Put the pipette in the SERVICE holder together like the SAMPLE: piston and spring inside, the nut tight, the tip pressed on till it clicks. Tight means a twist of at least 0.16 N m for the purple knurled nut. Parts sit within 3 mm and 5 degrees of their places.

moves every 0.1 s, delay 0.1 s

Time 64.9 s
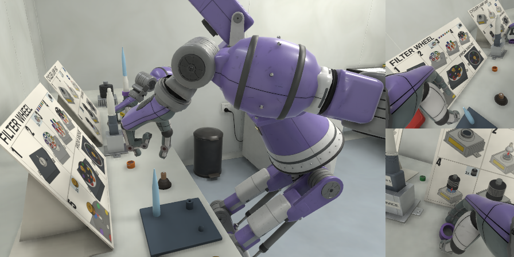C521 R430604509505595468401500483039t515520624i524573625m506573625r490540566e502563585 L478564377503598519598500482023t515479624i515427625m506457574r490460566e571532350

Rt500504500i500495500m500495500
Rt500504500i500495500m500495500
Rt500499500i500499500m500495500
Rt500506499i499497499m500498499r500500499
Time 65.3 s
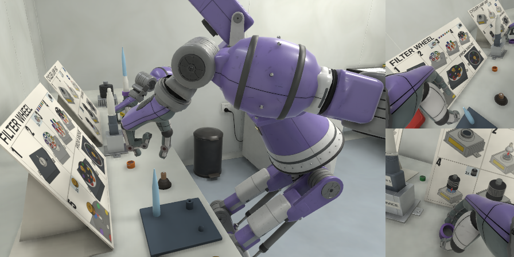C521 R430604509505595468401500483031t515522625i524568626m506568626r490540566e502563585 L478564377503598519598500482023t515479624i515427625m506457574r490460566e571532350

Rt501513497i499495498m500496497r500500497
R500498500t501517496i499494498m500495497
R500490500t501515497r500500497
R500479500i499492498m500493498r500500497
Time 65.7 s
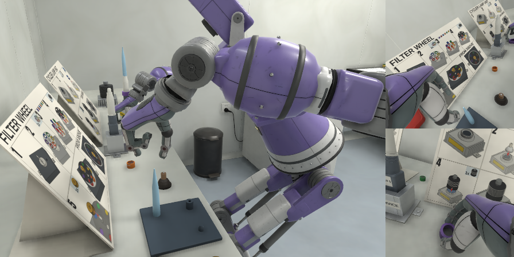C521 R430603509505595468401500483029t515523624i524568625m506568625r490540564e502563585 L478564377503598519598500482023t515479624i515427625m506457574r490460566e571532350

R500465500r500500497
R500453500r500500497
R500447498500498500500
R500444494500497500500t501512498i499494499m500495499r500501497
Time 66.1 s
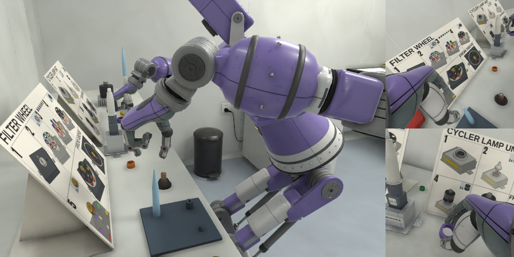C521 R430587509505595468401500483029t515523624i524568625m506567625r490541560e500559585 L478564377503598519598500482023t515479624i515427625m506457574r490460566e571532350

R500446489500495499500t501513497i499493499
R501446483500492499500t501512498i499494499r500501498
R501450476500488500500r500501498
R501454470500484500500
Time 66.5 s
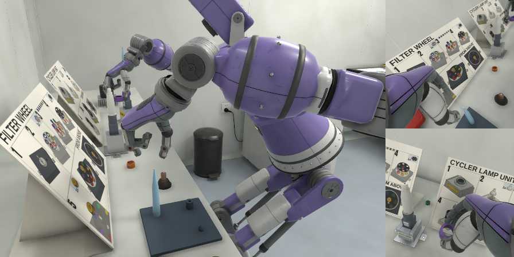C521 R431564503508595469403500474029t515523624i524568625m506568625r490542557e491554581 L478564377503598519598500482023t515479624i515427625m506457574r490460566e571532350

R500463466500482500500
R500472464500482500500
R501477461500481500500
R501479461500481500500
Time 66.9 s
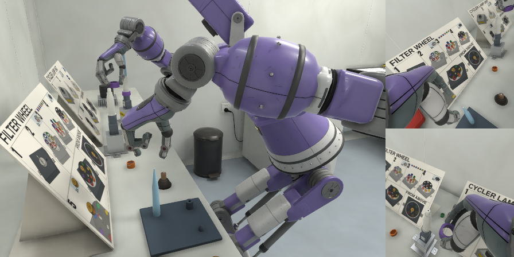C521 R431550489516595472413500450029t515523625i523568625m506568625r490542556e478548569 L478564377503598519598500482023t515479624i515427625m506457574r490460566e571532350

R501484464499482500500
R501489467499484501500
R501499476500488501500
R500506486500493500500
